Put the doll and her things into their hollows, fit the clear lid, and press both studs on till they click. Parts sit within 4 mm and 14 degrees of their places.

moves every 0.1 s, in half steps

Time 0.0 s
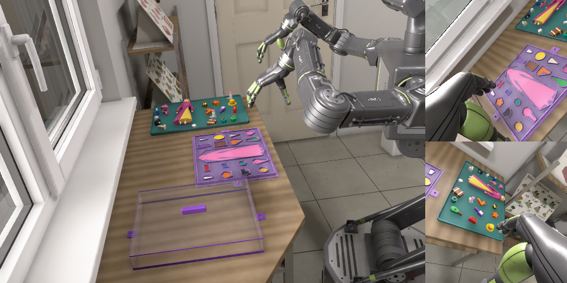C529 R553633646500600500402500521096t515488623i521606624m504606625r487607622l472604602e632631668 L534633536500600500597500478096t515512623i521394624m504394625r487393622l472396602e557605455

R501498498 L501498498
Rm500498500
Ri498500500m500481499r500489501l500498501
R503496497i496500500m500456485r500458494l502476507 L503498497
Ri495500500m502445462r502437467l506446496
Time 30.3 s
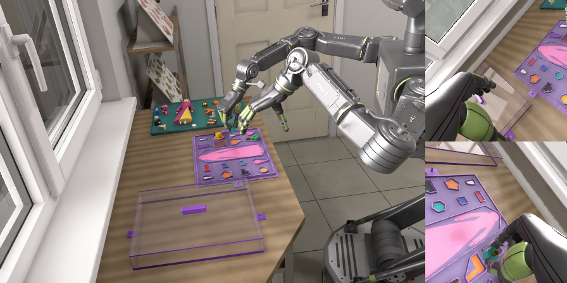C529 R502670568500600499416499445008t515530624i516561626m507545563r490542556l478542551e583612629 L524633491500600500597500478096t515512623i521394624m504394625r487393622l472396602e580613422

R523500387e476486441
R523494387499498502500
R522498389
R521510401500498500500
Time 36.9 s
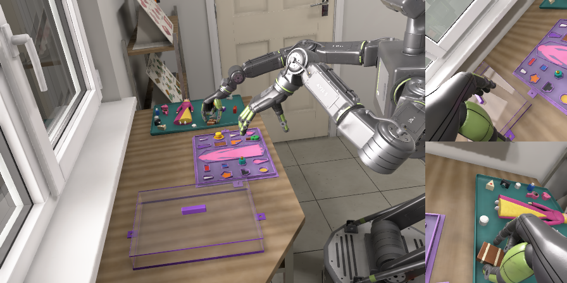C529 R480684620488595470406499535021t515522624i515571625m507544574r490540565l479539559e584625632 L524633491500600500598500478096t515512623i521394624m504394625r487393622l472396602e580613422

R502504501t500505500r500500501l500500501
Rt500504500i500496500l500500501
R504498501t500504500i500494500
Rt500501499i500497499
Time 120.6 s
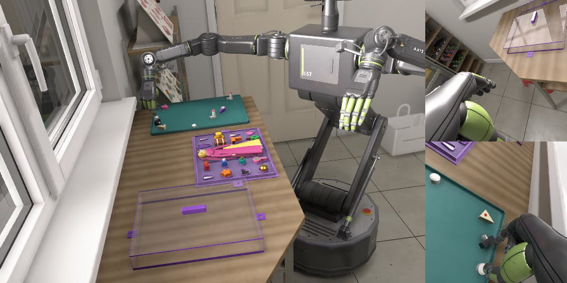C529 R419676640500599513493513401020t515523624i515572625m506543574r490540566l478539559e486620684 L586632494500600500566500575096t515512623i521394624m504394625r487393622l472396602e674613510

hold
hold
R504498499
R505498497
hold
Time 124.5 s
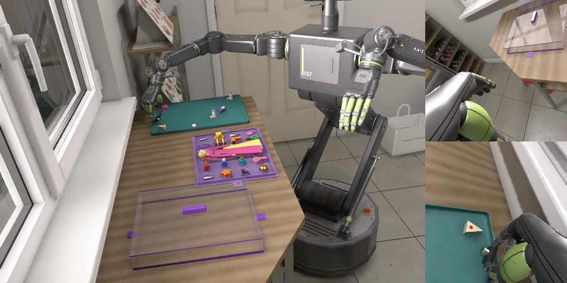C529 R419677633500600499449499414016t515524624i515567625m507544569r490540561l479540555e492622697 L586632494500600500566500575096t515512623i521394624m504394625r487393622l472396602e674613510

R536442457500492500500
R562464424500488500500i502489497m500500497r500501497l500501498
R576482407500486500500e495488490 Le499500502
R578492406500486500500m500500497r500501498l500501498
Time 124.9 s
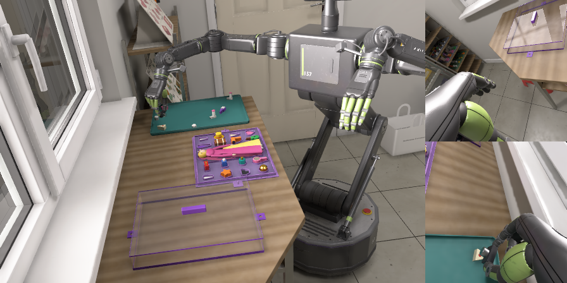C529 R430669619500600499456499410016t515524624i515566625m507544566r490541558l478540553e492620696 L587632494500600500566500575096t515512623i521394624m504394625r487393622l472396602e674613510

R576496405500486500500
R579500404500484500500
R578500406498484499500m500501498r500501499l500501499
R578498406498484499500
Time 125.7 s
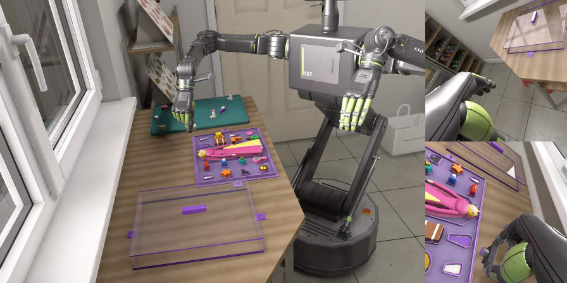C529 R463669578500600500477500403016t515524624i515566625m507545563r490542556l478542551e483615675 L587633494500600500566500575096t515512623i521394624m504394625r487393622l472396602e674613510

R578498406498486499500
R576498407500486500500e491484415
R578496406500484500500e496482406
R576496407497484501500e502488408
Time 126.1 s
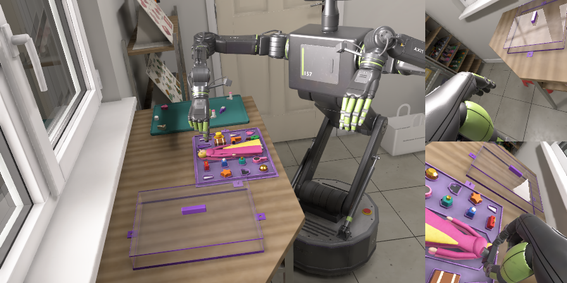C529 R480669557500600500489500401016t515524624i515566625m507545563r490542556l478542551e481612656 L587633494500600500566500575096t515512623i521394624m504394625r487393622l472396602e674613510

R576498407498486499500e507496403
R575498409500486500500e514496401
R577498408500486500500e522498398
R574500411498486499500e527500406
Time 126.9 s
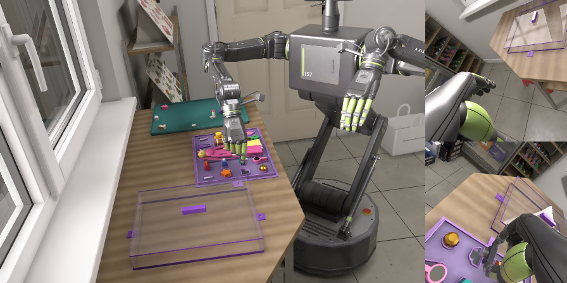C529 R508674521500600500508500400016t515524624i515566625m507545562r490542556l478542551e490614619 L587633494500600500566500575096t515512623i521394624m504394625r487393622l472396602e674613510

R502534501
R499518504
hold
R501500503
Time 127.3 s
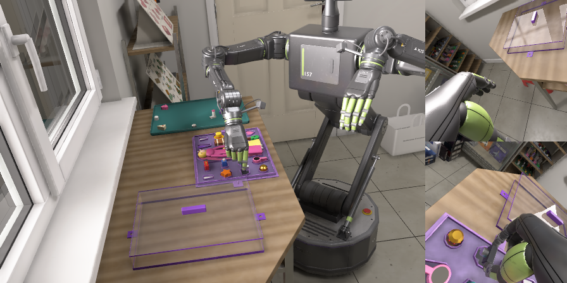C529 R508679521500600500508500400016t515524624i515566625m507545563r490542556l478542551e490617618 L587633494500600500566500575096t515512623i521394624m504394625r487393622l472396602e674613510

hold
hold
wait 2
R497498503
R496498505
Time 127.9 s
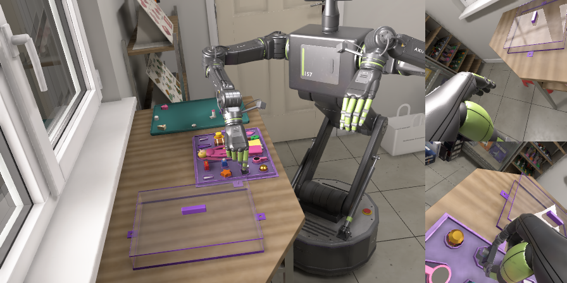C529 R508679521500600499508499400016t515524624i515566625m507545562r490542556l478542551e490617618 L587633494500600500566500575096t515512623i521394624m504394625r487393622l472396602e674613510

hold
hold
hold
R501500503500496500500
R502504501500494500500
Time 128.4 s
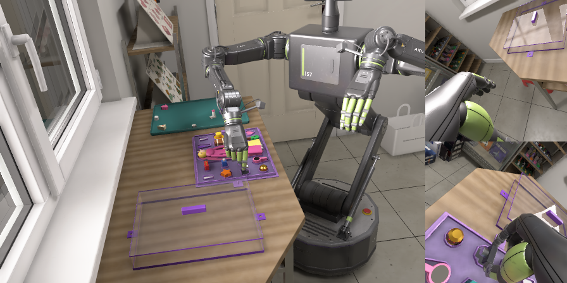C529 R508679521500600499509499400016t515524624i515566625m507545562r490542556l478542551e489618619 L587633494500600500566500575096t515512623i521394624m504394625r487393622l472396602e674613510

R502510501
R501512503
R499510502
R499508502t501508498i501493498r500501500
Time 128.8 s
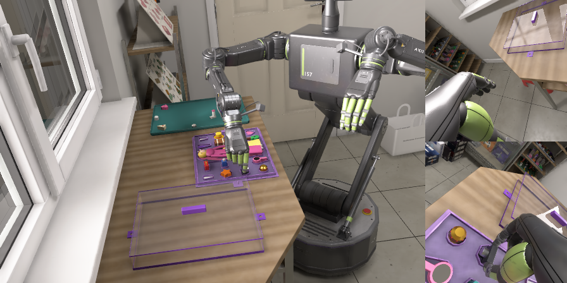C529 R508682521500600500511500401016t515524624i515566625m507545563r490542556l478542551e490619618 L587633494500600500566500575096t515512623i521394624m504394625r487393622l472396602e674613510

Rt500503500i500498500r500501500
Rt500499500i500501500r500499500
Rt500497500i500503500r500499500
Rt500495500i500504500
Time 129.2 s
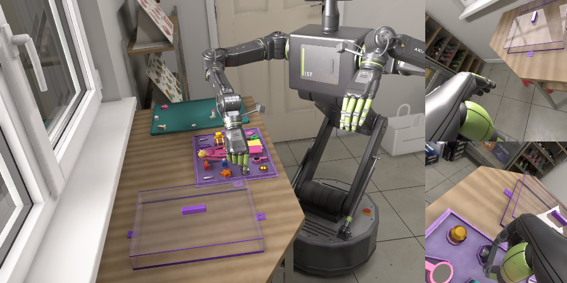C529 R508683521500600500511500401019t515522624i515568625m507545562r490542556l478542551e490620618 L587633494500600500566500575096t515512623i521394624m504394625r487393622l472396602e674613510

hold
Rt500498500i500504500m500499504r500499502l500499501
Rm500499506r500499506l501498505
R501496503m500500506r500499506l500499504
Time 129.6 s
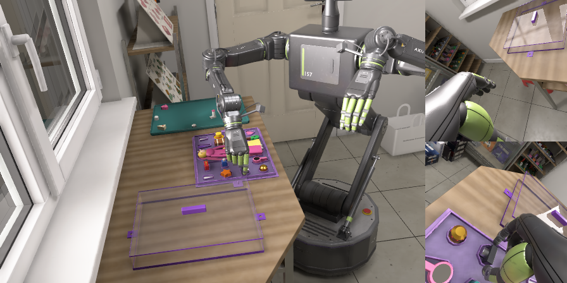C529 R508683521500600500511500401024t515519624i515573625m507544566r490541558l478541553e490620618 L587633494500600500566500575096t515512623i521394624m504394625r487393622l472396602e674613510

R501484503m500500506r500500503l501498504e501490498
R498468506m499500506r500500502l501498503e499480502
R490448516498506499500r500500502l501499504e494466519
R482442534500516500500
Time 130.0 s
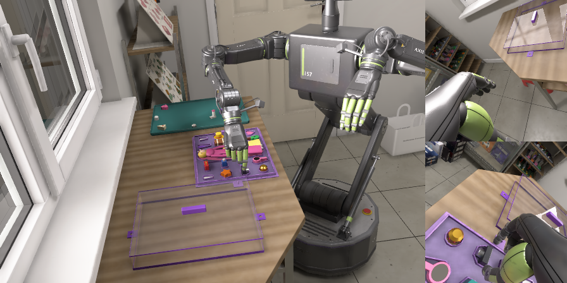C529 R508677522500600499509499400025t515519624i515574625m506543573r490540563l479538558e489615620 L587633494500600500566499575096t515512623i521394624m504394625r487393622l472396602e674614510

R465454566500534500500m500500501r500500502
R448478598500550500500i500501500r500500502
R438494614500558500500
R439498612501558498500
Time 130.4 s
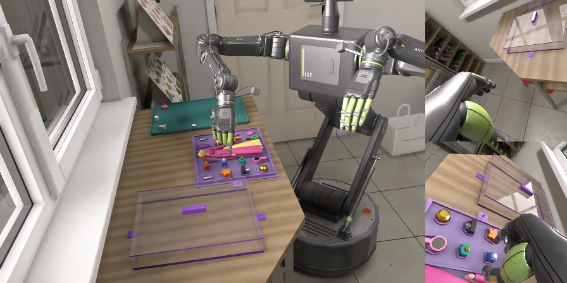C529 R498671540500600499476499403025t515519624i515575625m506543574r490540565l479539559e484609638 L587632494500600500566500575096t515512623i521394624m504394625r487393622l472396602e674614510

R437500612501558498500e485492596
R437500612502558501500
R439498612502560501500
R438502614502560501500
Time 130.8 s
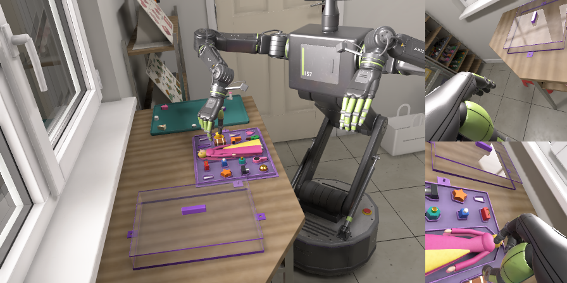C529 R484671564500600499437499423025t515519624i515575625m506543574r490541565l479539559e482609658 L587633494500600500566500575096t515512623i521394624m504394625r487393622l472396602e674613510

R439500612502558501500
R436498614503560499500e510508582
R437498612501560498500e515510575
R439500612502560501500e517516569
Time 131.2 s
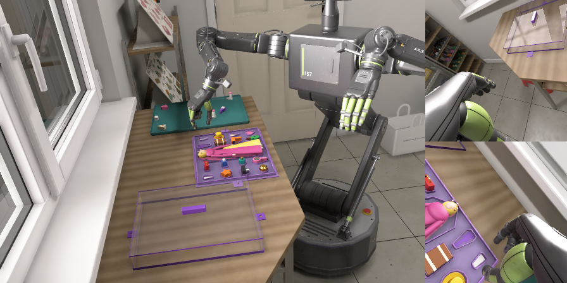C529 R471671588500600498410500457025t515519624i515575625m506543574r490541565l479539559e484612676 L587633494500600500566500575096t515512623i521394624m504394625r487393622l472396602e674613510

R438500614502558501500e520522566
R438500614502558501500e523520565
R439500612502558501500
R437498612503560499500
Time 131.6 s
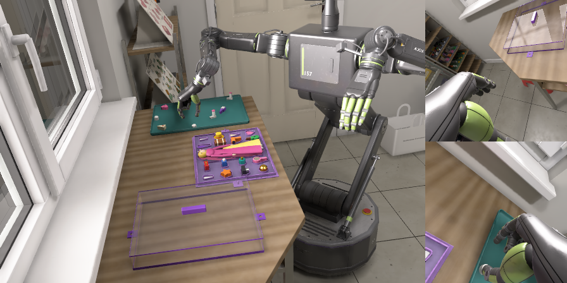C529 R458671613500600498400500500025t515519624i515575625m506543574r490541565l479539559e489616691 L587632494500600500566500575096t515512623i521394624m504394625r487393622l472396602e674613510

R437498612503560499500
R439498612502560501500
R439500612502560501500
R440498610502558501500
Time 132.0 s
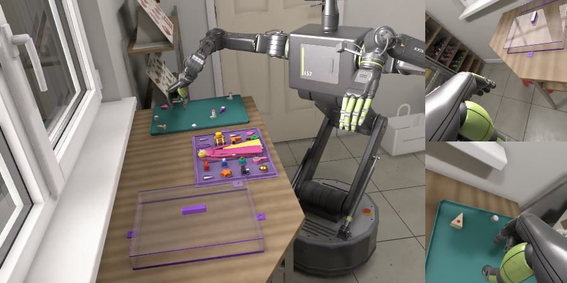C529 R444671637500600498410501544025t515519624i515575625m506543574r490541565l479539559e494620699 L587632494500600500566500575096t515512623i521394624m504394625r487393622l472396602e674613510

R440498610502558501500
R440498609500558500500
R444498604500554500500
R450500593502548501500
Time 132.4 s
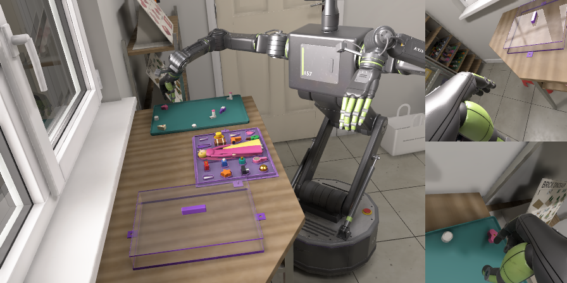C529 R431671661500600498436502577025t515519624i515575625m506543574r490541566l479539559e496621702 L587632494500600500566500575096t515512623i521394624m504394625r487393622l472396602e674613510

R458506574502540501500
R469512555501530503500
R483516532501518503500
R494514513502508501500
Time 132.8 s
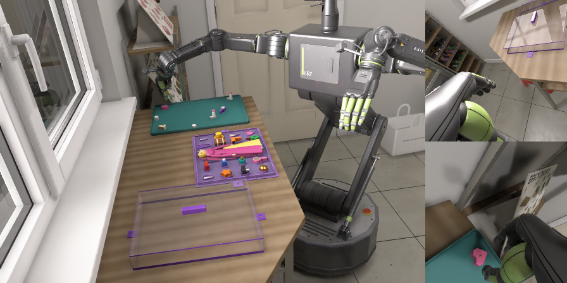C529 R424674674500600498456501590025t515519624i515575625m506543574r490541566l479539559e495621701 L586632494500600500566500575096t515512623i521394624m504394625r487393622l472396602e674613510

R499508502
hold
hold
R502496501
hold
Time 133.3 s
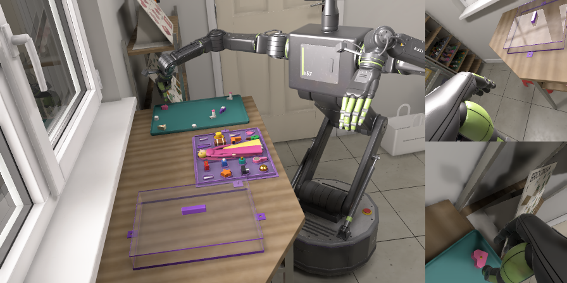C529 R424675674500600499457501590025t515519624i515575625m506543574r490541566l479539559e495621700 L587632494500600500566500575096t515512623i521394624m504394625r487393622l472396602e674613510

hold
R503496497
hold
R503496497
hold
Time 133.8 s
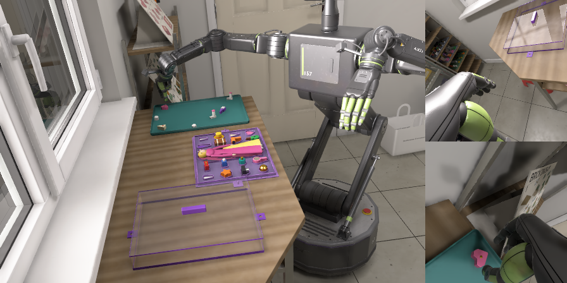C529 R424675674500600499457501590025t515519624i515575625m506543574r490541566l479539559e495621700 L587632494500600500566500575096t515512623i521394624m504394625r487393622l472396602e674613510

hold
hold
R502514501
R502532501
R502540501
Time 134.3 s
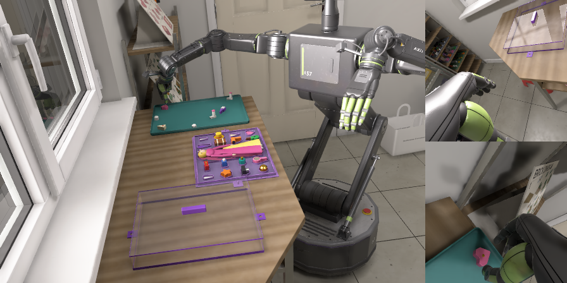C529 R424679674500600499457501590025t515519624i515575625m506543574r490541566l479539559e495621700 L587632494500600500566500575096t515512623i521394624m504394625r487393622l472396602e674613510

R502540501
R502528501t500505499i500495499m500500499
R503516499t500505500i500495500m501500500
Rm500500501
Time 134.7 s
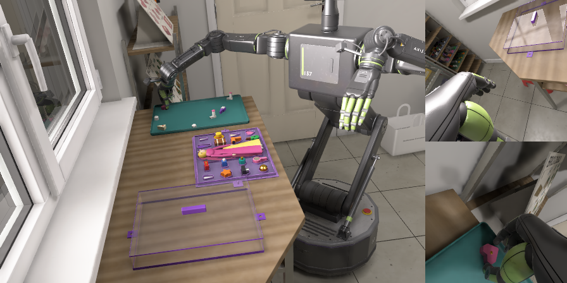C529 R424686674500600499457501590020t515522624i515572625m506543574r490541566l479539559e494622699 L586632494500600500566500575096t515512623i521394624m504394625r487393622l472396602e674613510

Rt500503501i500497501m500500501
Rt500503500i500496500
Rt500504500i500495500
R500498500t500501500i500498500
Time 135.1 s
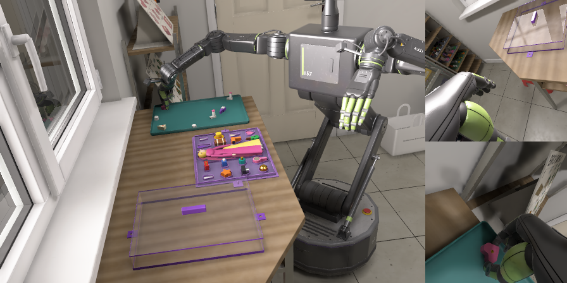C529 R424686674500600499457501590016t515525625i515569626m506543574r490541566l479539559e494622699 L587632494500600500566500575096t515512623i521394624m504394625r487393622l472396602e674613510

Rt500505499i500494499m500500499
Rt501510497i501490497m500500497r500500497l500500498
R503496499t501512497i502488497l501500497
R502484501i501489497m500500497r500500497
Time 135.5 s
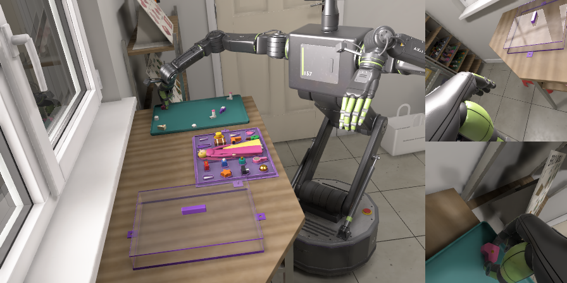C529 R424686674500600499457501590015t515526624i516567625m506543572r490540563l479539557e494622699 L586632494500600500566500575096t515512623i521394624m504394625r487393622l472396602e674613510

R502466501t500512497i501488497m500500497r500500497l501501497
R503444499500496500500m500500497
R508430494500490500500m500500497r500500497l500500498
R520442484500472500500m500500497r500501497l500500498
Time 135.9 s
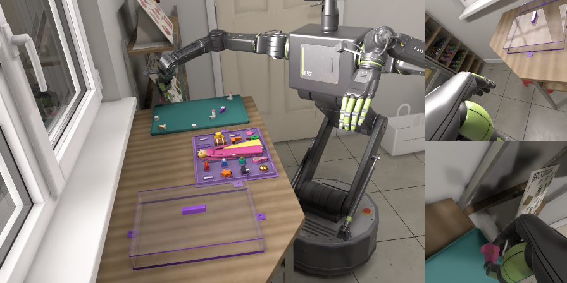C529 R425674673500600499452501588014t515526624i515567625m506543568r490540560l479540554e495621701 L586632494500600500566500575096t515512623i521394624m504394625r487393622l472396602e674613510

R534464474500454500500
R541484467500442500500t501512498m500500497r500501498l500501498
R541494465500440500500
R542498463500438500500
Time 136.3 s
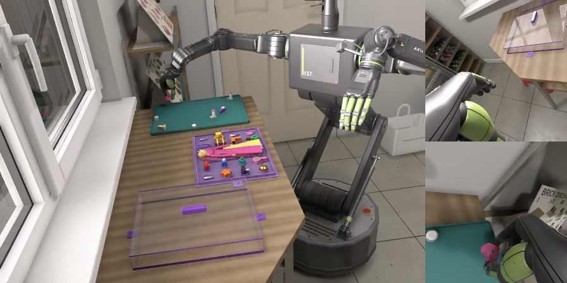C529 R433671666500600499420500559014t515526624i515567625m507543565r490541557l479540552e502624710 L587632494500600500566500575096t515512623i521394624m504394625r487393622l472396602e674613510

R542498463500440500500t501512497m500501498r500501498l500501499e538518536
R541498465500440500500e537520534
R542500463498440499500e538520532
R541500465498440499500
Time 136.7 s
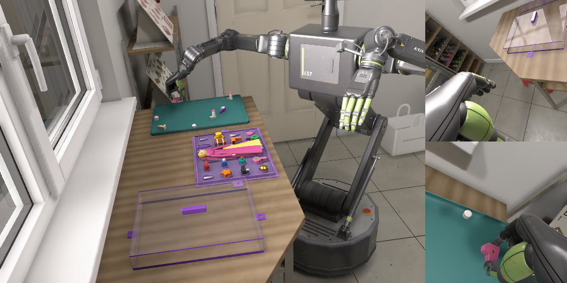C529 R442671658499600499402499518015t515526624i515567625m507544563r490542556l478541551e510627717 L587632494500600500566500575096t515512623i521394624m504394625r487393622l472396602e674613510

R541498465500440500500
R541498465500440500500
R542498463498440499500
R541498465501440498500e521508513
